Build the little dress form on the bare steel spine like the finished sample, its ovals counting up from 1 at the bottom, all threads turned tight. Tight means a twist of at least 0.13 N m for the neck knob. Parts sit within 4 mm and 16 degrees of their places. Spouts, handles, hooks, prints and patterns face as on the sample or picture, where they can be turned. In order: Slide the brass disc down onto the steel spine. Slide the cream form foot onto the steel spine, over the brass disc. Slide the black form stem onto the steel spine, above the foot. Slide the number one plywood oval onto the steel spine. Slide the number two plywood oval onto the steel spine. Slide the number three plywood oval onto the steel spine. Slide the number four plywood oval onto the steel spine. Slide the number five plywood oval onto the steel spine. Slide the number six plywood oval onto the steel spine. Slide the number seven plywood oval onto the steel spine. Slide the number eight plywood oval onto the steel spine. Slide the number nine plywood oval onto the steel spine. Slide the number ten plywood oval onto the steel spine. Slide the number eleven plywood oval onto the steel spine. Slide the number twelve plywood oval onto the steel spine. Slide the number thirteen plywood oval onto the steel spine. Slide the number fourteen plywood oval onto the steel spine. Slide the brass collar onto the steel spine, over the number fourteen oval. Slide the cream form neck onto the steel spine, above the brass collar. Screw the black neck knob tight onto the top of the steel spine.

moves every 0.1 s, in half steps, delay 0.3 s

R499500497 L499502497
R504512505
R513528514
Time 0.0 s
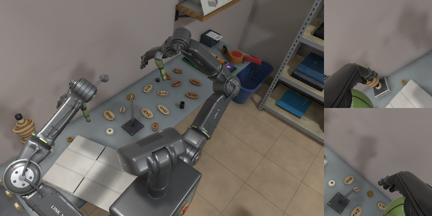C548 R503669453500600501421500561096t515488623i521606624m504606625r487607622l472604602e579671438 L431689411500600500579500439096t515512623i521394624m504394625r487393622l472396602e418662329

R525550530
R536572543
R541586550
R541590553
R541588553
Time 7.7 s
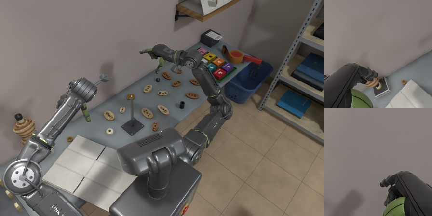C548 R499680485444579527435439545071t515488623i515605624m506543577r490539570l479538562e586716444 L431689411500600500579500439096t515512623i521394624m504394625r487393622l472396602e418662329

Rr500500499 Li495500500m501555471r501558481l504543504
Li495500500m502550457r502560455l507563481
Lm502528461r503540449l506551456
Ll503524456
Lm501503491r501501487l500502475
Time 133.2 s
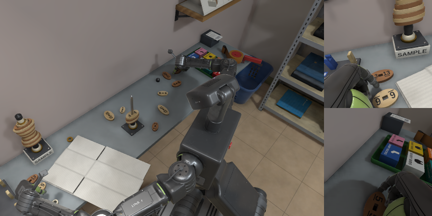C548 R547777592473593525568500574047t516504625i515589626m506543574r490540565l478539559e611719528 L382771368515593534591500458034t515487624i515420626m507457574r490460566l479461559e467722315

R500502497m500500497l501501498
R498482496m500500497r500500497l500500498
R494458488500496500500m500500497l500500498
R485444470500476500500i501488500m500500497r500501497l500500498
R473444450500454500500
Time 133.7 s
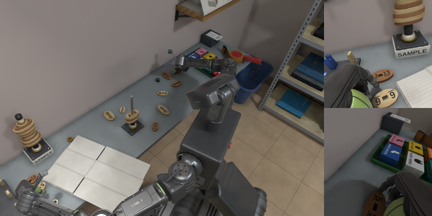C548 R547777592473593525567500574044t516506625i515587626m506544568r490540561l479540555e611719528 L382771368515593534591500458034t515487624i515420626m507457574r490460566l479461559e467722315

R466450437500442500500m500501497r500501498l500501498
R463456431499440502500
R461458430499440502500
R461458430499440502500m500501499r500501499l500501499
R461458430499440502500
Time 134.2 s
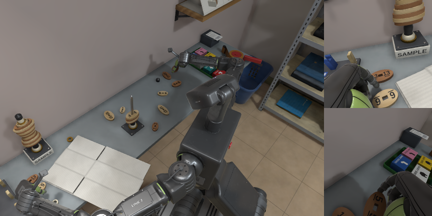C548 R541763580466593514538500593044t515506625i515587626m506544564r490541557l478541552e619714526 L382771368515593534591500458034t515487624i515420626m507457574r490460566l479461559e467722315

R461458430500440500500
R459456430500440500500
R459458430499440502500
R459458430499440502500
R459458430500440500500
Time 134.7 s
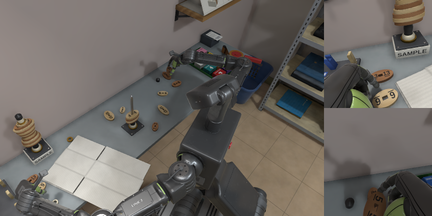C548 R528749558465593492477500597045t515506625i515587626m506545562r490542556l478542551e626710521 L382771368515593534591500458034t515487624i515420626m507457574r490460566l479461559e467722315

R459458430500440500500
R459460430497440500500
R459458430497440500500
R457458429500440500500
R458458428500438500500
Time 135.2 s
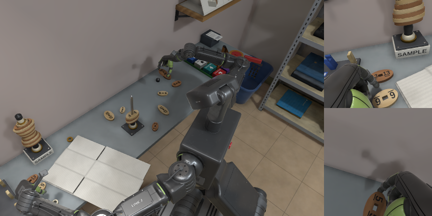C548 R517738538475593473428500569045t515506625i515587626m506545562r490542556l478542551e621712524 L382771368515593534591500458034t515487624i515420626m507457574r490460566l479461559e467722315

R458458428500440500500e426502525 Le500502500
R457458429499440502500
R458458428499440502500
R457460426500440500500
R457458426500442500500
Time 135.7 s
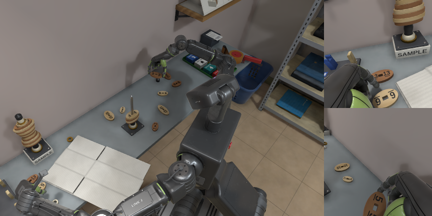C548 R507727519491593465403500524045t515506625i515587626m506545562r490542556l478542551e606714530 L382770368515593534591501458034t515487624i515420626m507457574r490460566l479461559e467722315

R457458426499442502500
R458458425499440502500
R458460425500440500500e385476477
R458464425500442500500e390470468
R461474424500448500500
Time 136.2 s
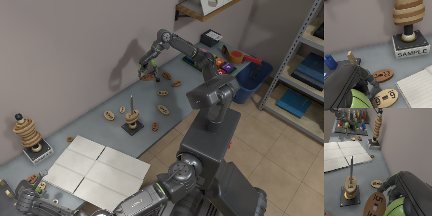C548 R496715499512593465405500468045t515506625i515587626m506545562r490542556l478542551e578712532 L382771368515593534591500458034t515487624i515420626m507457574r490460566l479461559e467722315

R461484425500456500500
R459498423500474500500
R461508424
R469514436
R477516453499500502500t501512500r499501500
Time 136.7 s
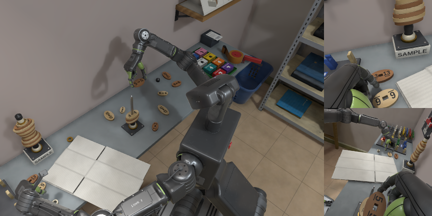C548 R484707479527593475431501427045t515506625i515587626m506545562r490542556l478542551e548706523 L382771368515593534591500458034t515487624i515420626m507457574r490460566l479461559e467722315

R487510474e491500492
hold
R504500501
hold
hold
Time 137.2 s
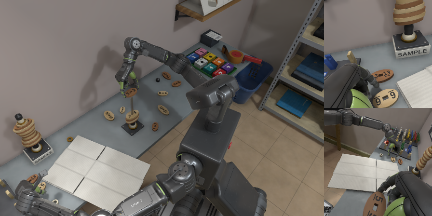C548 R477710466527593475432500426045t516506625i515587626m506545562r490543556l478542551e539706517 L381771368515593534591500458034t515487624i515420626m507457574r490460566l479461559e467722315

R504510501498502499500
R506522502
R506532502
R503540503
R502558501
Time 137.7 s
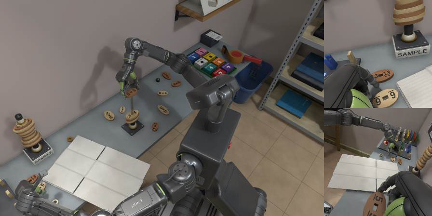C548 R478712466528593474432500427045t516506625i515587626m506545562r490543556l478542551e540707518 L382771368515593534591500458034t515487624i515420626m507457574r490460566l479461559e467722315

R503574500
R503586500
R503590500e518542509
R503590500
R504584501
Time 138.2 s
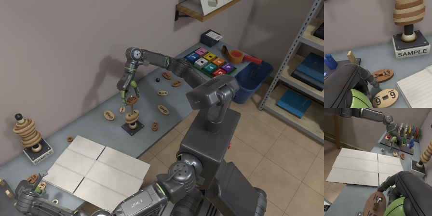C548 R478727466528593474432500427045t516507625i515587626m506545562r490543556l478542551e542715520 L382771368515593534591500458034t515487624i515420626m507457574r490460566l479461559e467722315

R503564500
R503540500
R503518500
R503506500
hold
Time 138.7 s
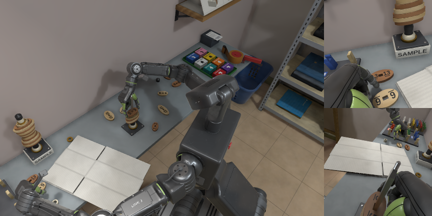C548 R478748466528593474432500427045t516507625i515587626m506545562r490543556l478542551e546726521 L382771368515593534591500458034t515487624i515420626m507457574r490460566l479461559e467722315

hold
R502500501t501509500i500491500 L497516510
Rt500503500i500497500 L494532521500498500500
Rt500499500i500501500 L495538519
R500498503t500497500i500503500 L498534509t500494500i500506500
R490492512t500495500i500505500 L499520502t500488500i500512500
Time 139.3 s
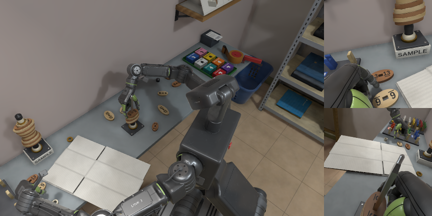C548 R478749466528593474432500427045t516507625i515587626m506545562r490543556l478542551e547727521 L381772368515593534591500458034t515487624i515420626m507457574r490460566l479461559e466723316

R476484524t500492500i500508500m500499505r500498503l500498504 L502508501t500498500i500502500
R455478543i500506500m500498507r501497504l500499503 Lt500494499i500506499m500500499r500500499l500500499
R441478557m500499508r500498506l501498506 Lt500489498i501510498m500500497r500500497l501500497
R446482551m500499507l501500503 Lt500487498i501513498
R464490535500500500500m500500505r500500503l500500503 Li501510498m500500497r500500497
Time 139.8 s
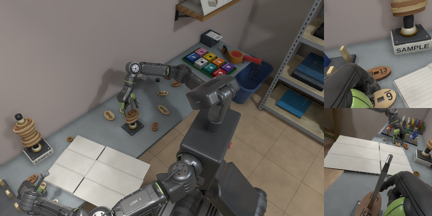C548 R475747469527593474432500427053t516501625i515593626m506545563r490542557l478542551e545726520 L380779371515593534591500459023t515480624i515428626m507457574r490460566l479461559e465726319

R483496517r500500502l500500502e486480491 Lm500500497r500500497l501500498
Rr500500502e496488499 Lt500488498i501510498m500500497l501500498
R502500501r500500502 Lm500500497r500500497l500500498
Rr500500502l500500501 Lm500500497r500500497l500500498
R503502503500502500500t499505500i500495500l501499502 L503500500
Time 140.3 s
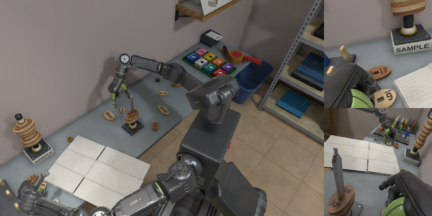C548 R463743480528592474432500427058t515497625i515597625m506543574r490540563l478540557e535720514 L380779371515593534591500459020t516478624i515430625m507457570r490460562l479461556e465726319

R516506515500510500500t499511500i500489500 L506482502500502500500m500500497r500499498l500499498
R532510531500520500500i500489500 L516462505500508500500t500491498i502508498m500500497l500499498
R552516553502532501500t500509500i500490500 L545444518500528500500t500494499i501505499m500499498
R570522569502544501500t500501500i500498500 L573440531500546500500t500496499i501504499r499498500l500499500
R579526577500550500500t501506500i501494500m500500498r500500498l500500498 L584446542499554502500t500495499i500505499m500499501
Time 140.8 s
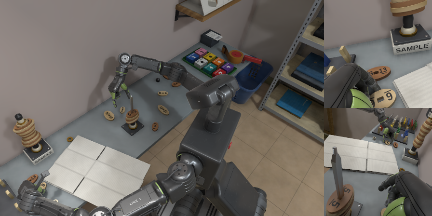C548 R464743481527592473429500429051t515502625i515592626m506544574r490540566l479539560e537721516 L380778371516593534591500458020t515478624i515430625m507457566r491460558l479460553e465725319

R579526577500550500500t500502500i500498500m500500501r500500501l500500499e635506543 L586456549500556500500t500494499i500507499
R578528576500550500500m500500501r500500501l500500501e633496530 L584468555501558498500t501492499
R578526576500550500500i500498500m500500501r500500501l500500501 L582476561501558498500t501491499i501509499m500500499r500499499l500500499e489490517
R579526577500550500500t500504499i500494499m500500499r500500499l500500499 L581488568500556500500t501490498i502510498
R579526577500550500500t500500499i500498500m499500500r500500499l500500499 L579498574500556500500t501489498i502511498m500500498r500499498l500499499
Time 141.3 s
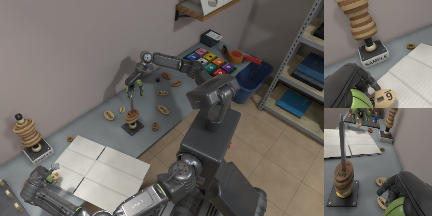C548 R481749499514593466407500463036t515511625i515581626m506544573r490540565l479539559e568725530 L399764379527593525568500426021t515478624i515429625m507456565r490458558l478459552e467721314

R578528576498548499500t500500499i500503500m500500501l501500500 L577512580501556498500t500491498i501509498
R578526576501548498500t500499500m500500501r500500501l500500501 L573520585500556500500t500495499i500505499
R576526574501550498500i500503500 L573524588500556500500t500496499i500504499m500500501r500501501l501501501
R573526569500548500500 L573524588500554500500m500500502r500501502l501501502e474510577
R558520555500536500500 L573524588500554500500m500500503
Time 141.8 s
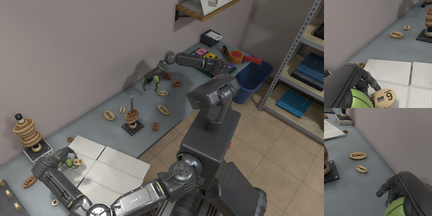C548 R502756520496593462400500510034t515512624i515579625m506543574r490540565l479539559e602721531 L421761398536593508520500402020t515477624i515429625m507456563r490457556l478458551e463722322

R539512537501524498500 L573522588500554500500r500500502
R519508518501514498500 L573524588500554500500
L573526585500554500500
L568526578500552500500e503504605
L558526565500544500500t501495499i501505499l500500501
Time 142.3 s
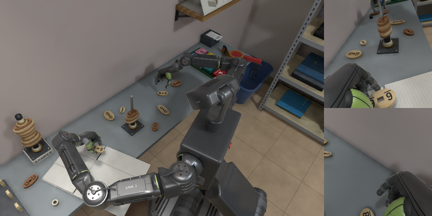C548 R518762537483593467411500546035t515512624i515582625m506543575r490540566l478539560e622712524 L441767421535593488468500405021t515478624i515429625m507456566r490458558l479459553e456726345

L535528539500526500500
L514532514
L502522501t500495500
hold
R501500498
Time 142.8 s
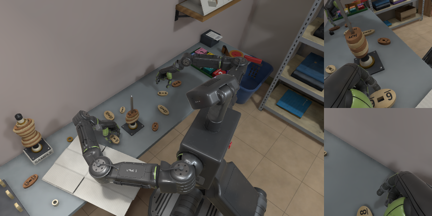C548 R519762538482593467412500548035t515512624i515582625m506543575r490540566l478539560e622712524 L457774440527593474432500427021t515478624i515429625m507456566r490458559l478459554e457728370

Lm500500501
hold
hold
L501500496
R500500497
hold
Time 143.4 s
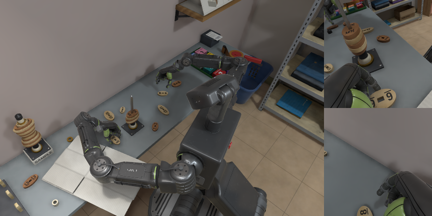C548 R519762537483593467412500548035t515512624i515582625m506543575r490540566l478539560e622712524 L457777440527593474432500427021t515478625i515429625m507456567r490458559l478459554e458730370

L500502497
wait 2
L501502498
L501506498
L500510500
L498510499
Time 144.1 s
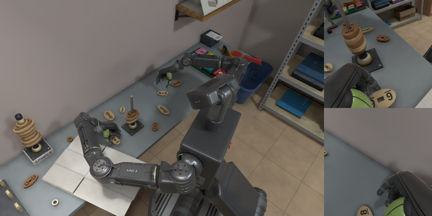C548 R519762537483593467412500548035t515512624i515582625m506543575r490540566l478539560e622712524 L457777439527593474432500427021t515478625i515429625m507456567r490458559l478459554e457730370

L500510497
L500512497
L501500498
Lt500494499m500500499
L500502497r500500499l501500499
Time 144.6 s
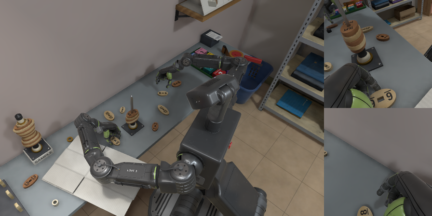C548 R519762537483593467412500548035t515512624i515582625m506543575r490540566l478539560e622712524 L457778440527593475432500427021t515478625i515429625m507456567r490458559l478459554e458731370

hold
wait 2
Lt500495499i500504499
L500502500t500499500i500501500
Lt500501500i500499500
L500498500t500504500i500497500
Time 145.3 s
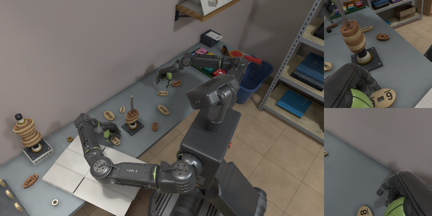C548 R519762537483593467412500548035t515512624i515582625m506543575r490540566l478539560e622712524 L457778440527593474432500427021t516478624i515429625m507456566r490458559l479459553e458731370

L503480497t499505500i500495500
L505464494500496500500t499508500i500492500m500501504r500500502l500501502
L503470493502478501500i500495500m500501505r500499503l500500503
L502488494503456505500t500504500i500497500m500500506r500502506l500501503
L501498493502446507500m499500504l500500503
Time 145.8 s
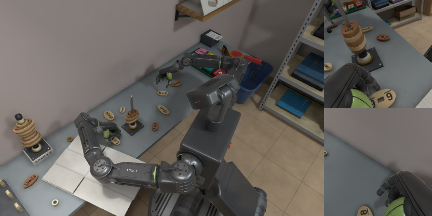C548 R519762537483593467412500548035t515512624i515582625m506543575r490540566l478539560e622712524 L457777440527593474432500427026t515481624i515425625m507456566r490458559l479459553e458730370

L501496493503444505500m499500503e498494423
L502496494503444505500r500500502l500500502
L503498493503446505500m500500501
L503498493502446507500r500500501
L504498495502444507500l501500501
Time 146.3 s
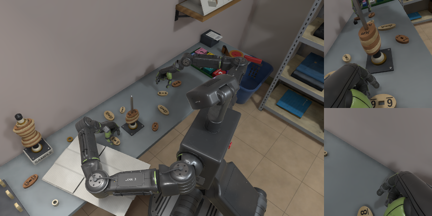C548 R519762537483593467412500548035t515512624i515582625m506543575r490540566l478539560e622712524 L457772439530594487464499407034t515487625i515420625m506456573r490460565l478460557e456729353

L504498495501444506500
L505498494498444506500l500501501
L505498494496444505500l500501501
L504500495498444506500
L505500497498446506500
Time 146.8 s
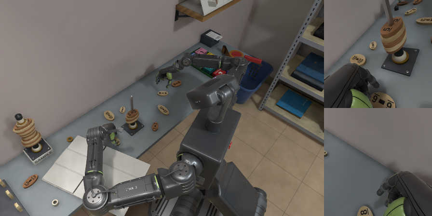C548 R519762537483593467412500548035t515512624i515582625m506543575r490540566l478539560e622712524 L458771438526596504516500401034t515487625i515420625m506456574r490460566l479460559e458725337

L505498497498448506500t500506500i500494500e497496510
L503498497499456504500t500513500i500486500
L501500498499470502500
L501502498499484502500
Li500498500
